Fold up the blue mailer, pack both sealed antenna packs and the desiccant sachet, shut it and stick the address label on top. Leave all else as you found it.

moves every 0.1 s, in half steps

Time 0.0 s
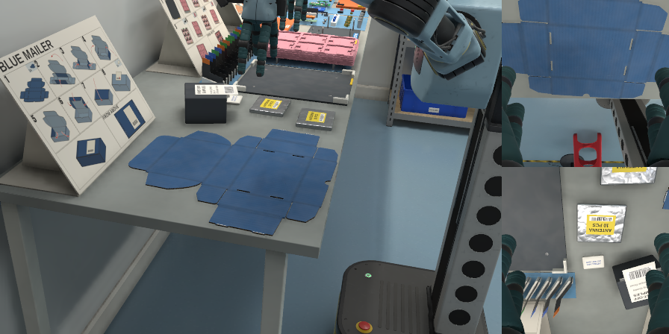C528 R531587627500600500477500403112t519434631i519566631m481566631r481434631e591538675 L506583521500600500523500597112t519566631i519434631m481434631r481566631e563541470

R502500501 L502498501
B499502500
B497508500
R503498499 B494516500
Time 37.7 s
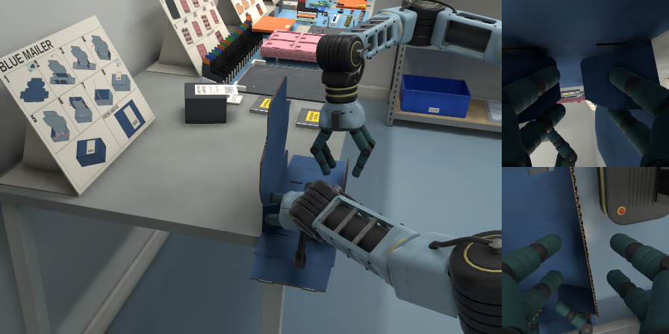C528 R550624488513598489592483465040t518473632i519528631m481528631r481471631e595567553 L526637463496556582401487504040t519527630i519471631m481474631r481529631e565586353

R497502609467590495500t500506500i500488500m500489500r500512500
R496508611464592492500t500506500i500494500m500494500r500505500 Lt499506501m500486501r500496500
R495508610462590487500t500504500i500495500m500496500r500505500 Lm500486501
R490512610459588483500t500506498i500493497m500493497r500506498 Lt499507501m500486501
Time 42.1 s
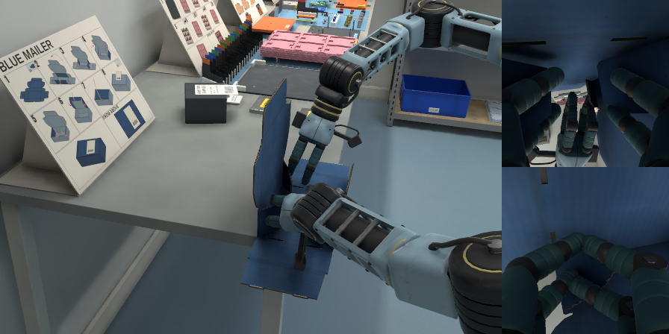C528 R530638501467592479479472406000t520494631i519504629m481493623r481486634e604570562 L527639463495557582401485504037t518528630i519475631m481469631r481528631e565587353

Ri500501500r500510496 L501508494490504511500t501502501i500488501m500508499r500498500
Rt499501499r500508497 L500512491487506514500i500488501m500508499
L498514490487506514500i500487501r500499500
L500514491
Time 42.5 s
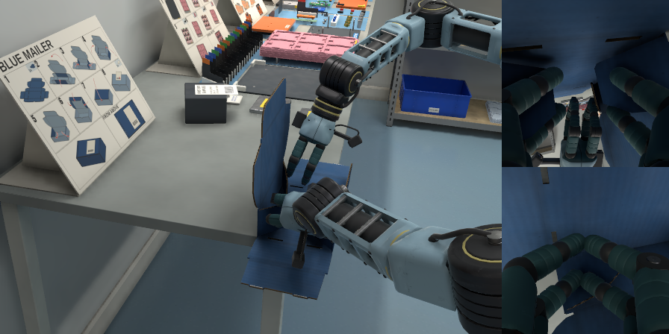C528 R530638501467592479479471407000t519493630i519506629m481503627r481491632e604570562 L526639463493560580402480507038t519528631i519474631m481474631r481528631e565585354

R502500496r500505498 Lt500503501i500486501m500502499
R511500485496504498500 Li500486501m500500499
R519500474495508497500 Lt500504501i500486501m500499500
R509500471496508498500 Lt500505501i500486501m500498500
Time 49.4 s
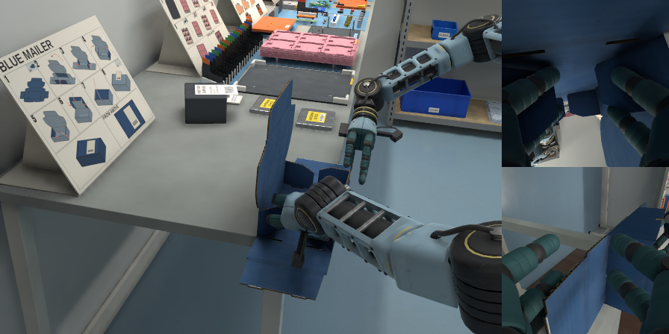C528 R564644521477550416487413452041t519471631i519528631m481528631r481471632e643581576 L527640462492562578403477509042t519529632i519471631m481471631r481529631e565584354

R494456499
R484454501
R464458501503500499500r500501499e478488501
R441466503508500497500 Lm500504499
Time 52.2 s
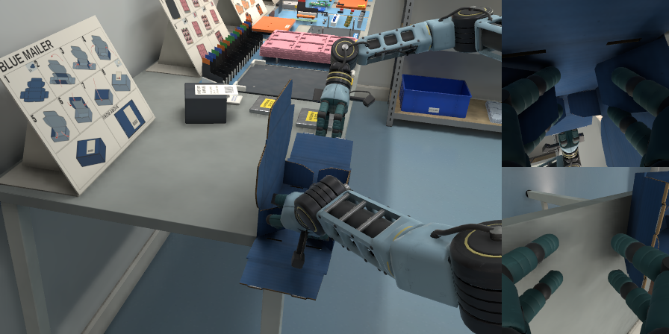C528 R550638541482573435481432429043t519470631i519529631m481529631r481471631e633576575 L527640462492563577403477509042t518529631i519471631m481471631r481529630e565584354

Lr500500501
hold
Lt500503500
hold
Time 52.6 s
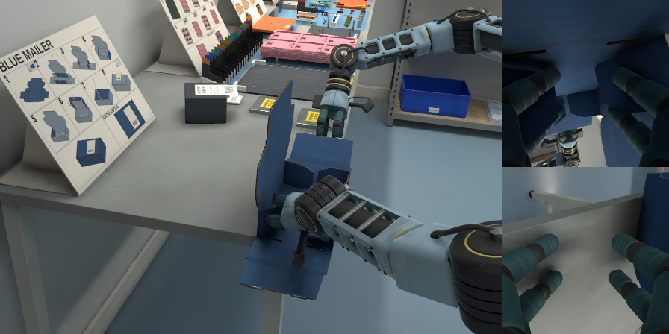C528 R550640541482574435480433429043t519470631i519530631m481530631r481470631e633577575 L527640462492563578403477509042t518529631i519471631m481471631r481529631e565584354

R493498481492500503500e494496499
R485494453480500506500
R476490425467500509500 Lm500504499r500499499
R473484412464500510500 Li500481500
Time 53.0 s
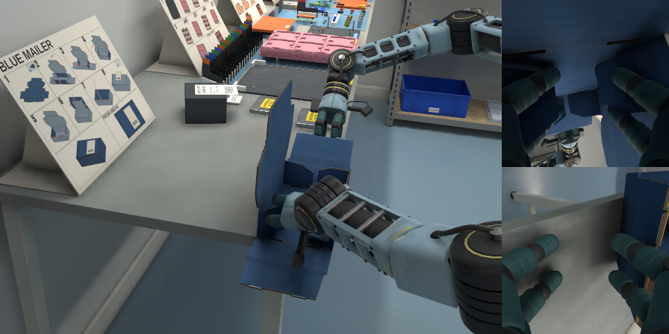C528 R548639535480568429482427435043t519470631i519530631m481530631r481470631e631577575 L527640462492563578403477509042t519529631i519471631m481471631r481529631e565584354

R473480412467500509500
R477478418472500509500
R479474422472500509500
R480472424466500511500
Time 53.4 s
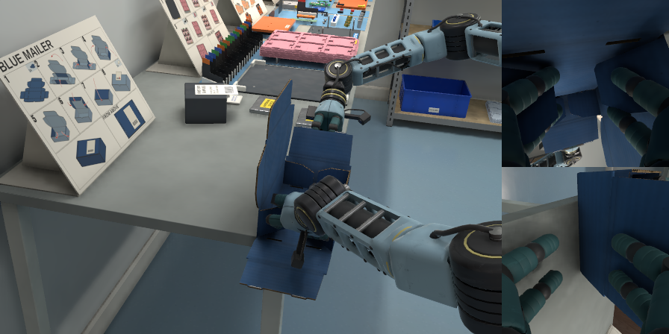C528 R543635520477552417486414450043t519470631i519530631m481530631r481470631e628580573 L526640462492563578403477509042t519529631i519471631m481471631r481529631e565584354

R481470432466500511500
R483474441474500508500 Li500482501r500501500
R485480447495500502500m500501500
R486486445526500492500i500501500
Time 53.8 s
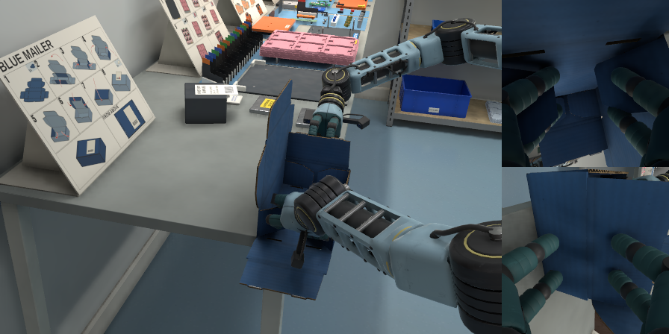C528 R541630510476541412489409460043t519470631i519529631m481529631r481470631e625583572 L526640462492563578403477509042t519529631i519471631m481471631r481529631e565584354

R485492447549500485500
R486500454563500483500
R488508464566500482500m500503501e442426477 Lr500500501e498504504
R491514472570500482500
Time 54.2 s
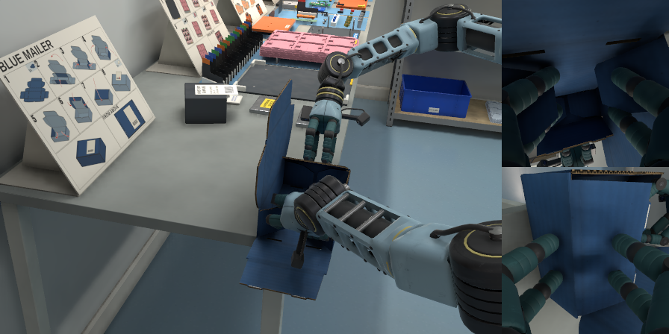C528 R539631503481569430482428434043t519471631i519530631m481530631r481470631e618574570 L526640462492563578403477509042t519529631i519471631m481471631r481529631e564584354

R492518479571500480500
R493518481574500479500t500499500 Lt500503501m500505500
R492518483574502479500
R493518486573502481500
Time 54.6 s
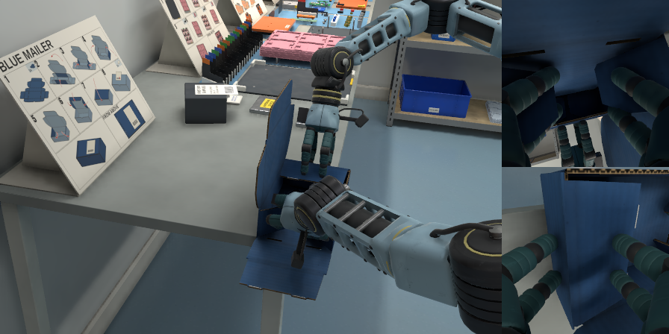C528 R538634501490592462476461411045t519470631i519530631m481531631r481470631e606562562 L526640462492563578403477509042t519529631i519471631m481471631r481529632e564584354

R495518491566502482500t500507498i500491498m500491498r500510498
R497516496552500487500i500491499 Lr500500499
R497516501540500490500t500506499m500491498
R498516504529500494500 Lm500505499
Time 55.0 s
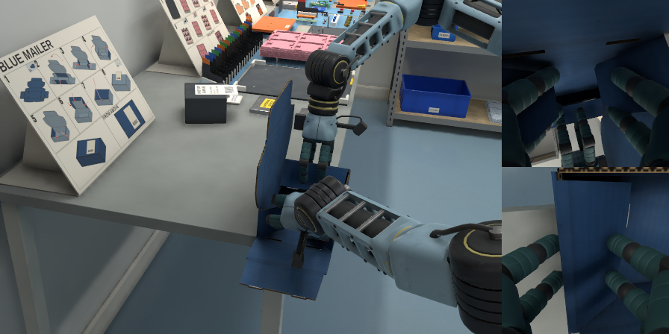C528 R538637501497599490474489404036t519474630i519526630m481526630r481474630e596554551 L526640462492562578403477509042t519529631i519471631m481471631r481529631e564584354

R499516506522500495500 Lr500499500
R501514507518500495500t500503500i500494499r500506499 Li500481502
R501512507m500496500r500506499 Lm500504499
R500510509508500497500t500502500i500495499
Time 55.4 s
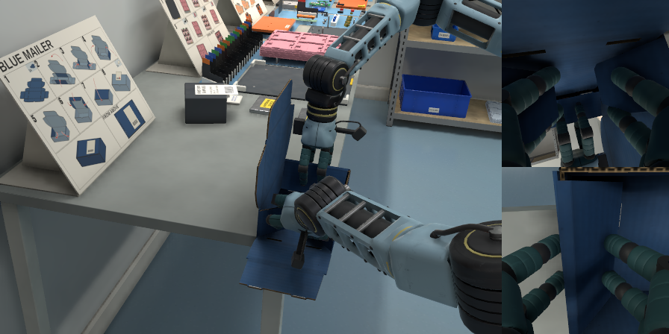C528 R539639502500600499474499404030t519477630i519523630m481523630r481477630e593553546 L526640462492562578403477509042t519529631i519471631m481471631r481529631e564584354

R502508510 Li500481501
R503506512t500502499i500496499m500496499r500505499
R503504512t500506499i500491498m500491498r500509498
R501502512t500504500i500494499m500494499r500505500
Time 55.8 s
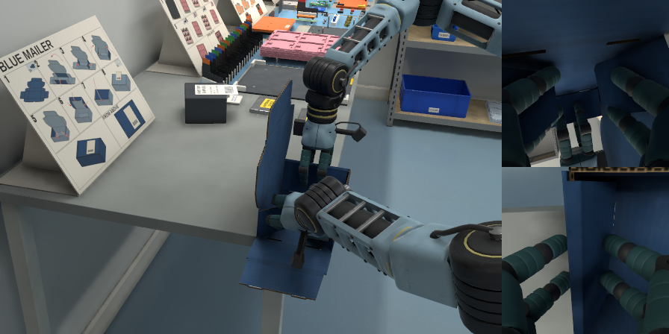C528 R539640503500600500474500404024t519480629i519521630m481520630r481483629e593554546 L526640462492562578403477508041t519529631i519471632m481471631r481529631e564584354

R502502510r500503500 Lt500503500
R500500509t500501500i500495499m500495499r500502500
R501500507t500504499i500491498m500491498r500506499
Rt500505498i500489497m500490497r500507498 Li500480500r500501499
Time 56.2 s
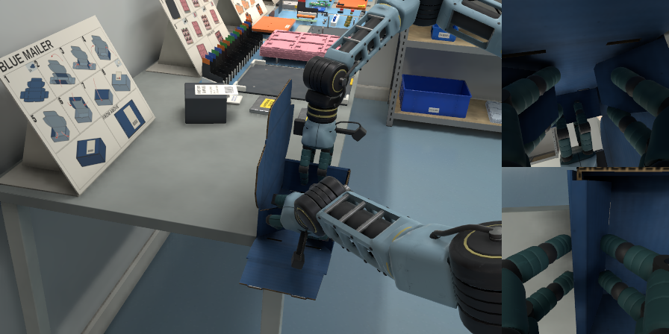C528 R539640504500600500474500403019t519484629i519519630m481519630r481485629e594554547 L526640462492562578403477508041t519529631i519471632m481471631r481528631e564584354

Rt500506499i500488497m500489497r500508498
Rt500504499i500488496m500488496r500508497 Lr500501500
R500500500500500500500t500504499i500486496m500487496r500509497 L500500500500500500500
Rt500505499i500485495m500485495r500510496
Rt500505498i500484494m500485494r500512495
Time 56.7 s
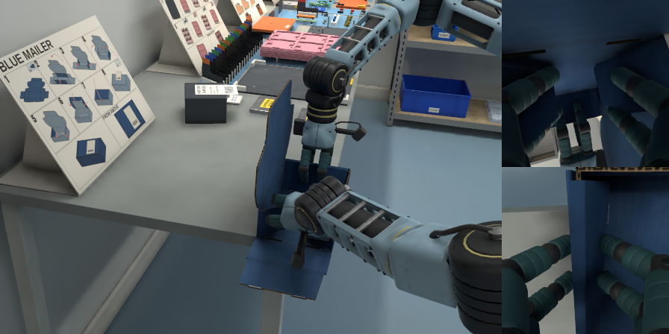C528 R539640504500600500474500404016t519486629i519518630m481518630r481486629e594554547 L526640462492562578403477508042t519529631i519471631m481470631r481529631e564583354

R501500503t500507497i500484493m500484494r500514494
Rt500508497i500483494m500484494r500515494
R502500505i500482493m500482493r500516493 L500504500
R503500508t500509496i500481492m500481492r500517492 L501512498499502497500t499504501i500482500m500506499
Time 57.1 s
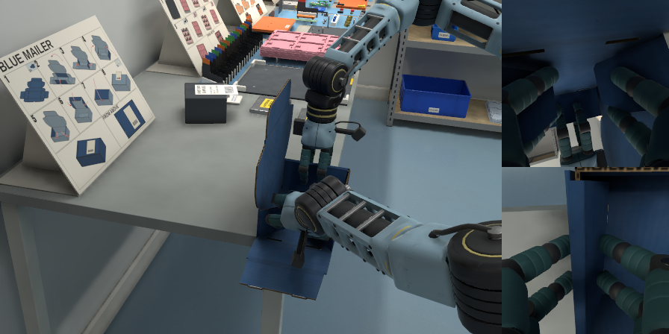C528 R539640504500600500474500404015t519486629i519517630m481517630r481486629e594553547 L526639462491562578403477508043t519529631i519470631m481469631r481529631e564583354

R504500511t500510496i500480491m500480491r500518491 L501514498m500507499
Ri500478490m500479491r500519491
Rt500510495i500477489m500477489r500520490 L501514498i500482500
Rt500511495i500475488m500476489r500520490 Li500482500
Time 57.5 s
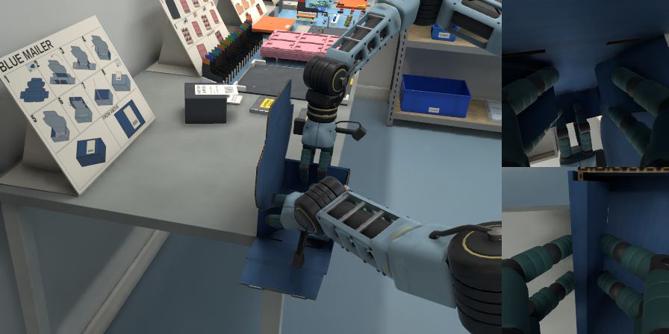C528 R539640504500600499474499403015t519487628i519517630m481517630r481487629e594554548 L526640462492562578403477508043t518529631i519470631m481470631r481530631e564584354

Ri500474487m500475488r500521489 Lm500507499
Rt500512495i500473487m500474487r500522488 Lt500503500
Rt500512494i500473486m500473486r500523487 Li500482500
Rt500512494r500523487 Lm500508499
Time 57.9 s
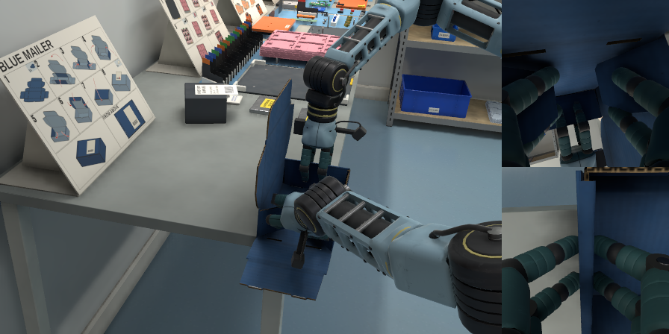C528 R539640505500600500474500403005t519490627i519511628m481511628r481490628e594554548 L527640462492562578403477508043t518530631i519471631m481470631r481530631e564584354

R501496503i500480489m500480489 Li500482500r500499500
R501492503t500511495i500478488m500479489r500522487 Lt500502501
Rt500512494i500477487m500478487r500523486
Ri500476486m500477486r500524485 Li500483501
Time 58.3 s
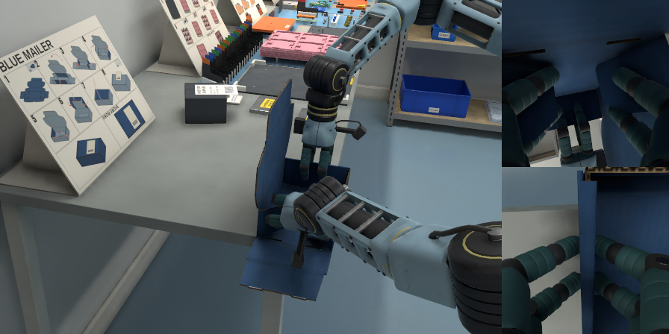C528 R539639505500600500474500404004t519491627i519511628m481511628r481491627e594553548 L527640462492562578403477509043t518530631i519471631m481470631r481530631e564584354

Rt500513493i500475485m500475485r500525484 Lt500501501
Ri500474484 Lm500508500r500498500
Rt500514492i500473483m500474483r500526482
Rm500473483r500527482 Lm500509500
Lr500498500
Lm500508499
R501500503t500511494i500476486m500477487r500523486 Lt500502500
R501508503t500508497i500482490m500482491r500518490
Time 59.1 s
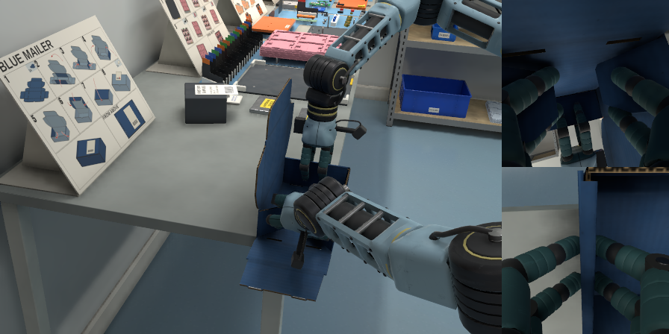C528 R539639505500600500474500404003t519491627i519511628m481511628r481491627e594553548 L527640462492562578403477509042t519529632i519471631m481471632r481530631e565584354

R501516503503502499500t500505498i500486493m500486493r500514493 Lm500508498r500497499
R502522501507502499500t500503499i500489495m500489495r500511495
R500526500512500497500t500502499i500491496m500491497r500509496
R500530500516500494500i500493497m500493497r500508496
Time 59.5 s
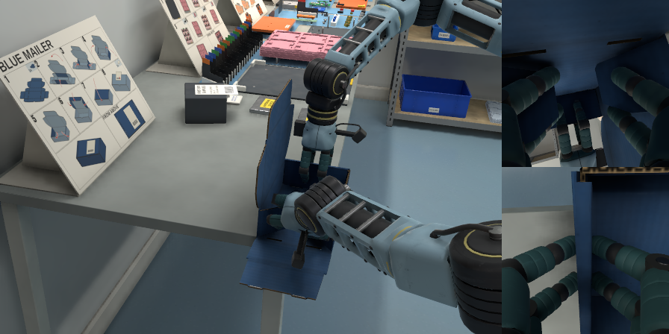C528 R539641504500600504473504404005t519490627i519510627m481511628r481490628e593554546 L527640462492562578403477509042t519529631i519471631m481471631r481529631e564584354

R500534500519500493500t500502500i500492497m500492497r500507497 Lt499501500
R500530500516500494500t500501500i500493497m500493497r500507497 Lr500498500
R502524501513500495500i500494498m500494498
Ri500495498m500495498r500507497 Lm500507498
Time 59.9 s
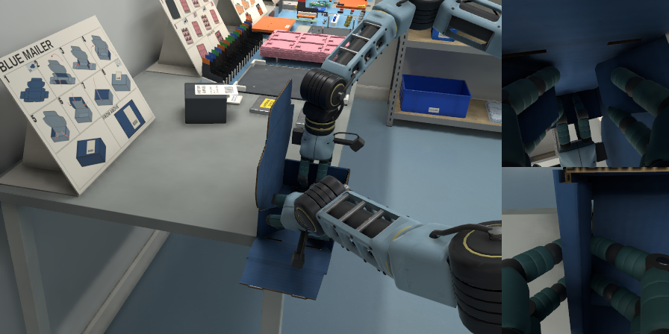C528 R539644504503599512473513405005t519488628i519510627m481510627r481489628e590554541 L527640462492563578403477509042t518529631i519471631m481471631r481529631e564584354

Ri500496499m500496499
Rr500507498 Lt500502500
hold
hold
L497496496509498486500
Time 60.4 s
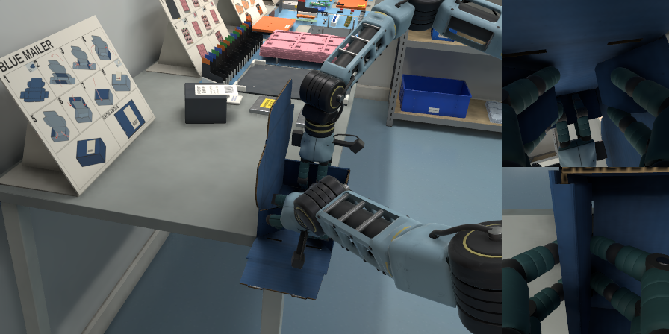C528 R539644504503599513473514405006t519488628i519510627m481511627r481489628e589555541 L527640462492563578403478509041t518529631i519471631m481471631r481529631e564584354

L495480496515496472500
R501508503i500496499 L496470500516488466500r500499500
Rm500496499 L499468511511484468500
Ri500498500 L501476525507478472500t500503501i500481500m500511498
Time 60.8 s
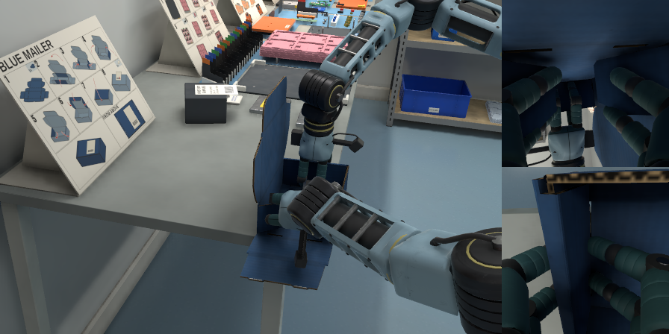C528 R539644504504599513473514405005t519487628i519509626m481510627r481488629e589554541 L526637462497558581401490503039t519528630i519473632m481466631r481525631e565585353

Ri500500501m500498499r500508496 L497486539504478478500m500514498r500504500
Rt500505498i500502503m500499500r500509496 L486492549503480484500i500480500m500516498
Ri500499500 L482498542i500492499m500501500
Rm500498500r500507497 L486498529i500499499m500495501
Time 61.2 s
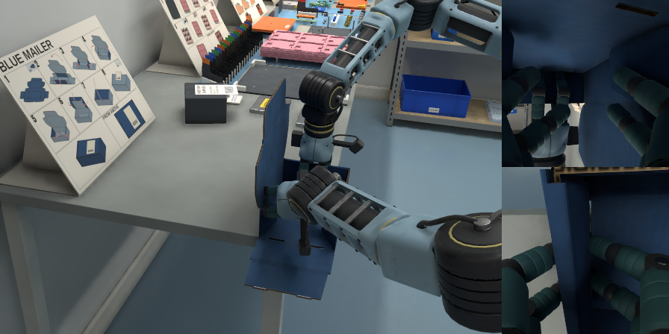C528 R539645505504599513473514405006t519488628i519510627m481510627r481489628e589555541 L524635469494557582400500492060t519531631i519454632m481477630r481529631e562584357

L493494510501500498500i500505500m500493501
L510468478500514500500i500508500m500495501
L521440446500526500500t499500500i500510500
L518428411500536500500i500511500
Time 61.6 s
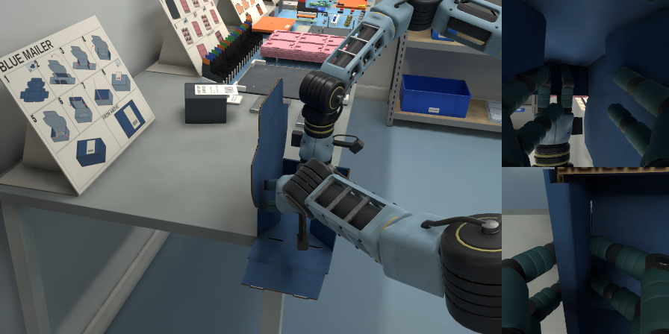C528 R539645505504599513473514405006t519488628i519510627m481510627r481489628e589555541 L526629465500557582400500500052t518531631i519463631m481472631r481529631e563583356

L508434389499534497500t499499500i500509500
L495456385500518482500
L489474391499496464500t501499499
L490494409497474445500
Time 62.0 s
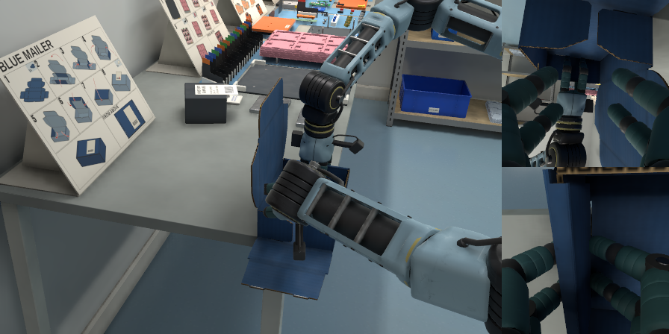C528 R539645504503599513473514405006t519488628i519510627m481510627r481489628e589555541 L525622446512557582401511507044t518530631i519470631m481471631r481529631e570581347

Ri500498500r500508497 L489504424494458433500
L492512437493450426500
L491516440492448423500
L490518442492448423500
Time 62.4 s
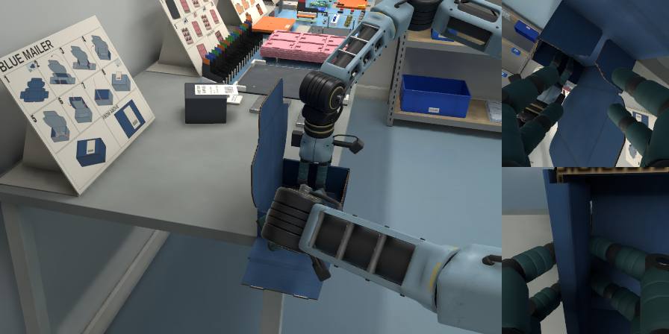C528 R539645504504599513473514405006t519488628i519510627m481510627r481489628e589555541 L524624435512554583416550480043t519530631i519470631m481471631r481529631e575580342

L486520440493450421500
L478526439492456419500e500498500
L468534436491462416500e484502515
L462546436492468414500
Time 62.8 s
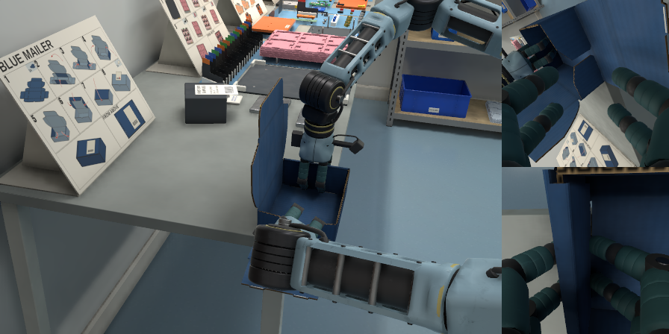C528 R539645504504599513473514405006t519488628i519510627m481510627r481489628e589555541 L521628426515552584449577462043t519530630i519470631m481471631r481529631e576580341

L462558440495472418500
Rm500498500 L471586453514482433500
Rr500508496 L484606473532492455500
L496590489533496478500
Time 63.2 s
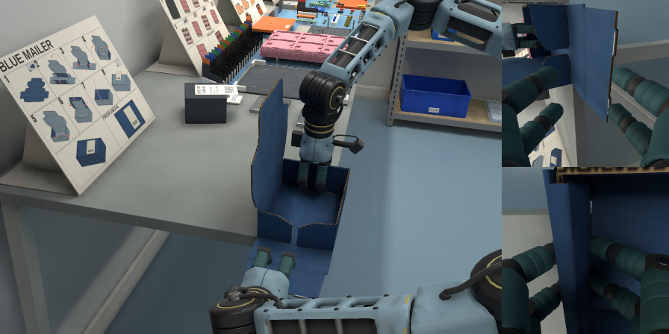C528 R539645504503599513473514405006t519488628i519510627m481510627r481489628e589555541 L515642417525536590491593465043t519530630i519470631m481471631r481529631e570587349

Ri500499500 L501554498
hold
Rm500499500
Rt500504498
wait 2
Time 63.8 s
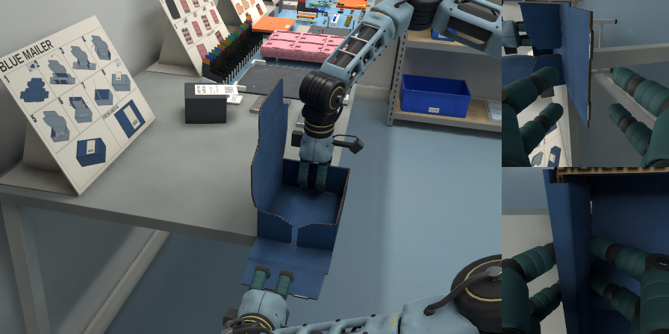C528 R539645504504599513473514405006t519488628i519510627m481510627r481489628e589555541 L515646417524530592492595471043t519530630i519470631m481471631r481529631e568593353

hold
L501498503
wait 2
L512496535
L521492568
L530486591497500501500
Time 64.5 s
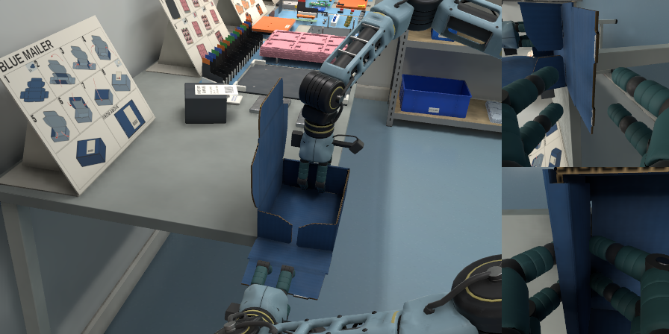C528 R539645504504599513473514405006t519488628i519510627m481510627r481489628e589555541 L516646422525531592492595470043t519530630i519470631m481471631r481529631e568593352

Ri500499501m500499501 L532476597490500502500
L529456589472500507500
L526436581452500513500
L523430573433500519500
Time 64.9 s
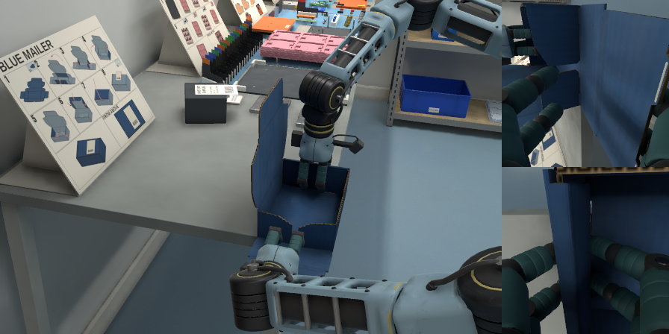C528 R539645504504599513473514405006t519488628i519510627m481510627r481489628e589555541 L520642435524539589490592463044t519530630i519470631m481471631r481529631e568588351

L521436572421500522500e465390523
Rt500505498r500509496 L521450572416500524500t500499501i500501500
Ri500500501m500500501 L519462573413500525500
L520472571413498525500t500498501
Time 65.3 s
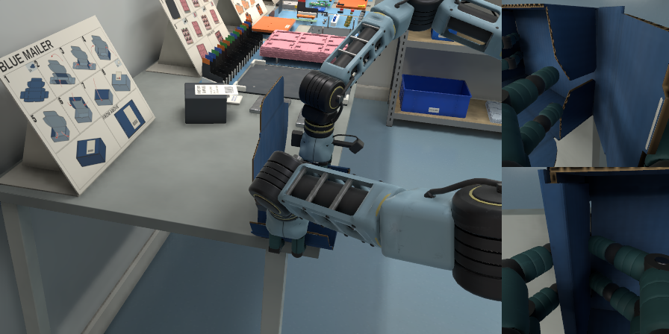C528 R539645504504599513473514405006t519487628i519509627m481510627r481488628e589555541 L524633446518575564481566428044t519530631i519470631m481471631r481530631e561570357

L519480568415498526500r500498500
L514486560431498520500
L511490543456500514500i500499499m500499500
L502488505500500500500
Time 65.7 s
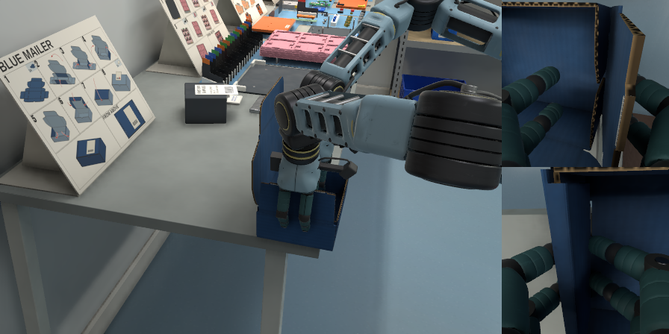C528 R539645505503599513473513405006t519488628i519510628m481510628r481488628e589555541 L526630456506597523475524406043t519530632i519471631m481471631r481530631e555556377

L492484465543500489500t499499499i500499500r500498501
L480480424568500481500
Ri500499500 L472474396574500479500
L467462383560500484500r500499500
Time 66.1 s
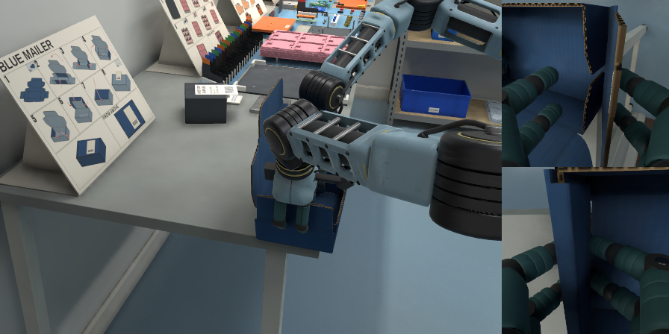C528 R539645505504599513473513405006t519488628i519510628m481510628r481489628e589555541 L525628450512589544477546414044t518529631i519470631m481470631r481529632e560564360

L467454378545500488500r500500499
L468460381530500492500t501501500r500501499
L470478384519500493500
L472522394
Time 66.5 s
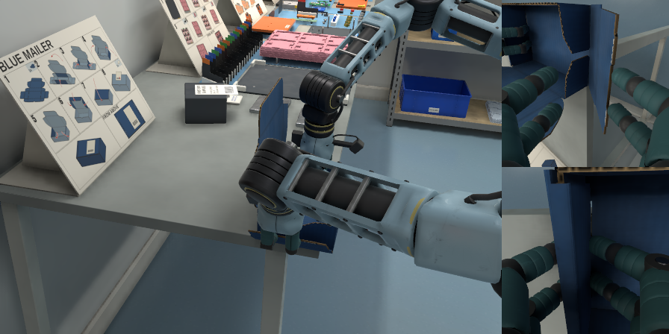C528 R539645505503599513473514405006t519488628i519510628m481510628r481489628e589555541 L519620429517573566482568429044t519530631i519470631m481470631r481530631e570570346

L476564409
L485602442497500501500e497522501
L494616475492500503500e487522514
L502588496e483518516
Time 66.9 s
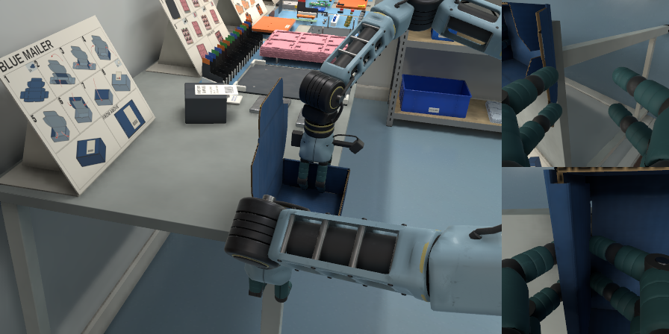C528 R539645504503599513473514405006t519488628i519510628m481510628r481489628e589555541 L516631418517572567482570430044t519530631i519470631m481470631r481530631e571574345

L504550502
hold
hold
hold
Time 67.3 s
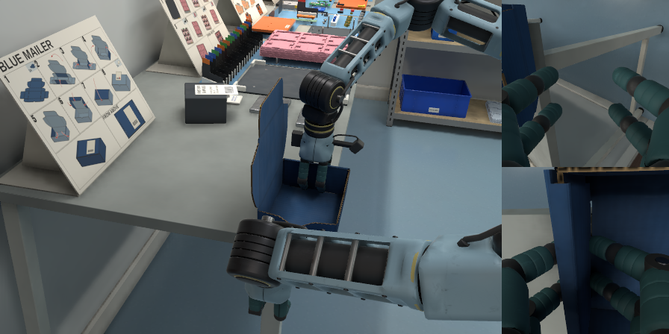C528 R539645504503599513473514405006t519488628i519510628m481510628r481489628e589555541 L516640417517574565481567428044t519530631i519470631m481470631r481530631e570575346

hold
L509496533515500496500
L517492563528500491500
L523486586536500490500
L524482589536500490500
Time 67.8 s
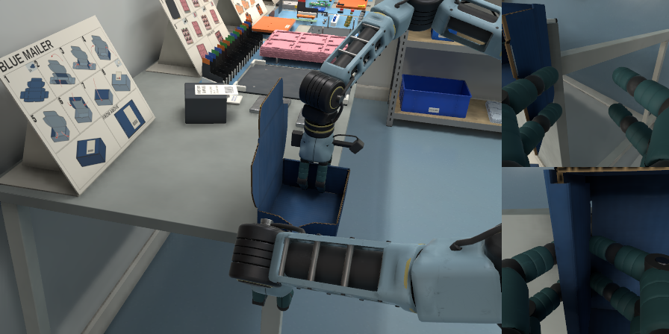C528 R539645504503599513473514405006t519488628i519510628m481510628r481489628e589555541 L518639425519566573484576437044t519530631i519470631m481470631r481530631e569577347

L524476584532500493500
L524476580529500494500
L521470576530500492500
L521470572534500489500
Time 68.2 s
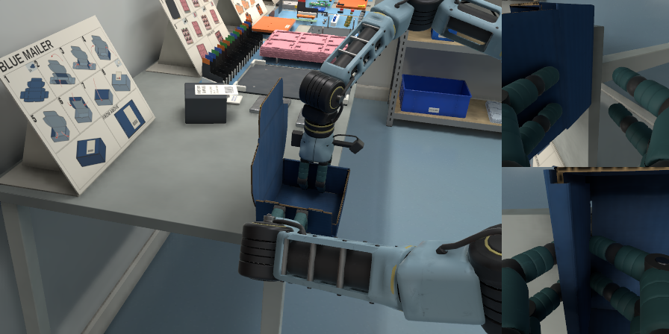C528 R539645504503599513473514405006t519488628i519510628m481510628r481489628e589555541 L521635437521553582486585449044t519530631i519470631m481470631r481530631e567581350

L518472564530498492500
L516476556i500499500
Ri500500501 L516482554490500502500
L516488554463500509500i500498500
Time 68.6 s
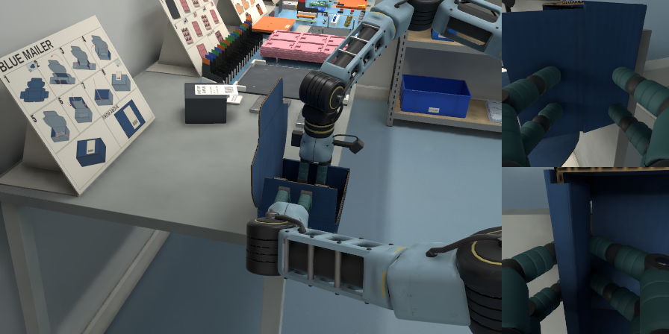C528 R539645504503599513473514405006t519488628i519510628m481510628r481489628e589555541 L524631449523541588490591461042t519530631i519472631m481471631r481530631e566583352

Rm500500501 L516496550442500515500
L513506542434500518500i500497500
L510512531431500520500i500497500e463406564
L508516526429500520500i500499500m500498501
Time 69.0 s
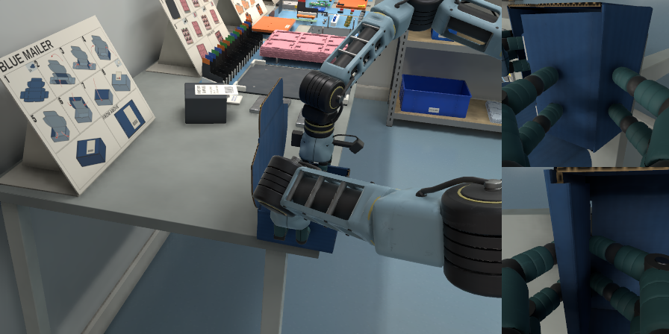C528 R539645505504599513473514405006t519488628i519510628m481510628r481489628e589555541 L526631455519569570483573433045t519530631i519469631m481471631r481530631e560571359

L506518520428500521500
L504518520426500521500i500501500
L503518517428500521500
L502518514431500520500i500501500m500501500r500498500
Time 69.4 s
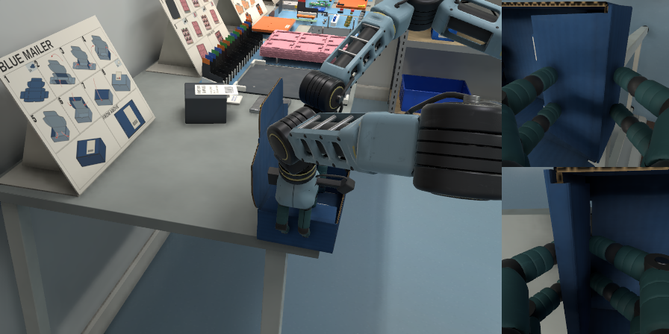C528 R539645505504599513473514405006t519488628i519510628m481510628r481489628e589555541 L527635458511592538477539411045t519531631i519469631m481469631r481531631e555557374

L500518509441500517500t500494499i500508499m500510498r500491499
L501516503454498514500
L499516497466498511500
L498516495476500509500m500506499r500492498
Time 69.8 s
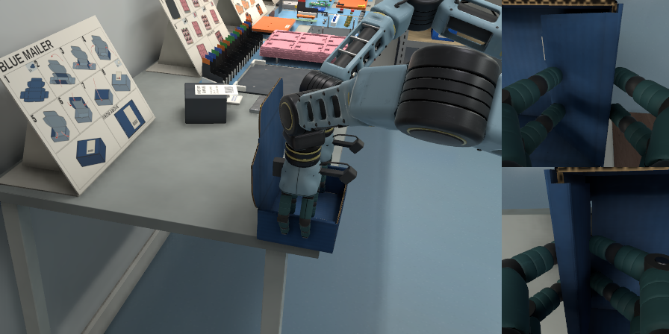C528 R539645505503599513473514405006t519488628i519510628m481510628r481489628e589555541 L527637458504599513475513404039t519528630i519473631m481474630r481528631e555550389

L498514495481500507500t500496499i500505499m500506499r500492498
L499512493485500504500i500505499m500506499
L497510492t500496500i500506499m500507499r500493499
L497508492t500496500i500507499m500507499r500493499
